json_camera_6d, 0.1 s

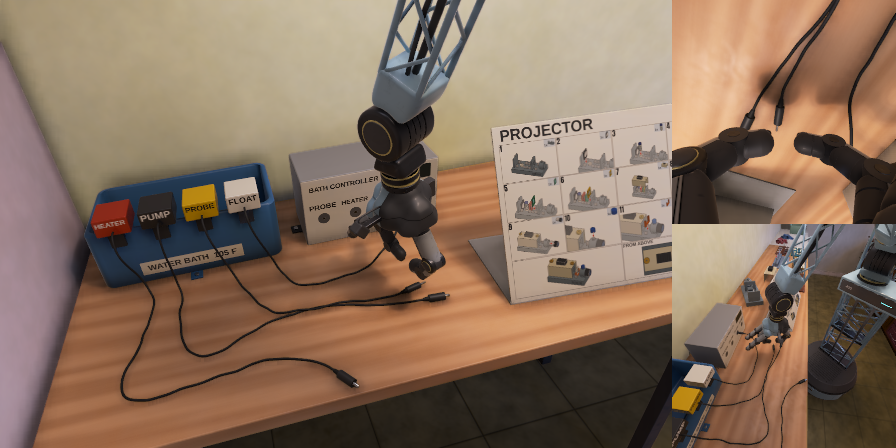R 129 69 857, 16 76 64, -56 -46 69, 19, tips 0 -22 158, 30 124 157, 0 20 160, -30 124 158. Camera 617, -7 -82 -56
{"arm": {"position": [0.129, 0.069, 0.857], "rotation": [-0.816, 0.463, -0.347, -0.556, -0.464, 0.689], "gripper": 0.019, "thumb": [0.000, -0.022, 0.158], "index": [0.030, 0.124, 0.157], "middle": [0.000, 0.020, 0.160], "ring": [-0.030, 0.124, 0.158]}}

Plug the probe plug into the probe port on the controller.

{"arm": {"position": [0.130, 0.086, 0.862], "rotation": [-0.849, 0.432, -0.305, -0.503, -0.481, 0.719], "gripper": 0.019, "thumb": [0.000, -0.022, 0.158], "index": [0.030, 0.124, 0.157], "middle": [0.000, 0.020, 0.160], "ring": [-0.030, 0.125, 0.157]}}
